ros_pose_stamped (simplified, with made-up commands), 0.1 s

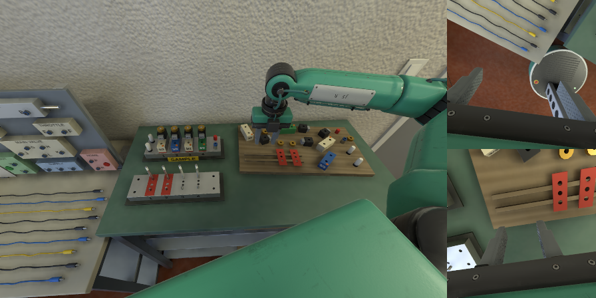R 462 -299 137, 0 0 -100, -36 -93 1, 44. L 382 448 290, 0 0 -100, 0 -100 0, 110. Base. Head -20 49. Camera 127 -26 558, 62 -23 -75, -34 -94 0
right_pose: {position: {x: 0.4621, y: -0.2995, z: 0.1374}, orientation: {x: 0.983, y: -0.182, z: -0.001, w: 0.003}}
right_gripper: {position: 0.0438}
left_pose: {position: {x: 0.3824, y: 0.4479, z: 0.2899}, orientation: {x: 1.000, y: 0.000, z: -0.001, w: 0.001}}
left_gripper: {position: 0.1100}
base: {forward: 0.0000, left: 0.0000, turn_left: 0.000}
head: {pan: -0.350, tilt: 0.849}

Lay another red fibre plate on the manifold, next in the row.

right_pose: {position: {x: 0.4594, y: -0.3582, z: 0.1201}, orientation: {x: 0.982, y: -0.187, z: -0.002, w: 0.004}}
left_pose: {position: {x: 0.3822, y: 0.4477, z: 0.2899}, orientation: {x: 1.000, y: 0.000, z: -0.001, w: 0.000}}
base: {forward: 0.0000, left: 0.0001, turn_left: 0.000}
